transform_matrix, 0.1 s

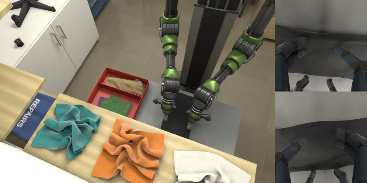R 506 -74 39, -4 9 -100, -100 1 4, 54, tips 0 -36 145, 12 35 146, -12 35 147. L 506 52 38, -4 -9 -100, 100 -1 -4, 53, tips 0 36 145, 12 -35 146, -12 -35 146. Base. Camera 975 12 1183, -42 -24 -88, -37 92 -8
right matrix: -0.010 -0.999 -0.038 0.506 -0.996 0.007 0.087 -0.074 -0.086 0.039 -0.995 0.039; gripper: 0.054; thumb: 0.000 -0.036 0.145; index: 0.012 0.035 0.146; middle: -0.012 0.035 0.147
left matrix: 0.005 0.999 -0.044 0.506 0.996 -0.008 -0.088 0.052 -0.089 -0.044 -0.995 0.038; gripper: 0.053; thumb: 0.000 0.036 0.145; index: 0.012 -0.035 0.146; middle: -0.012 -0.035 0.146
base: 0.000 0.000 0.000

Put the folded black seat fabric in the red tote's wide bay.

right matrix: -0.011 -0.999 -0.038 0.505 -0.995 0.007 0.095 -0.070 -0.095 0.038 -0.995 0.027; gripper: 0.055
left matrix: 0.004 0.999 -0.046 0.505 0.995 -0.009 -0.096 0.052 -0.096 -0.046 -0.994 0.027; gripper: 0.054
